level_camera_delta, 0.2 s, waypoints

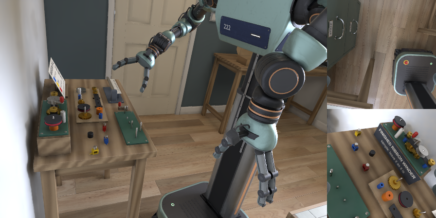R -93 363 957, -51 58 -64, -84 -49 22, 126, tips 0 -75 146, 12 74 147, -12 74 147. L 224 343 407, 0 100 0, -50 0 87, 126, tips 0 75 145, 12 -74 147, -12 -74 147. Base. Camera 561, 7 45 89, 99 -15 0

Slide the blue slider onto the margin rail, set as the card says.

R500522500i500500500 L500521500500500500500
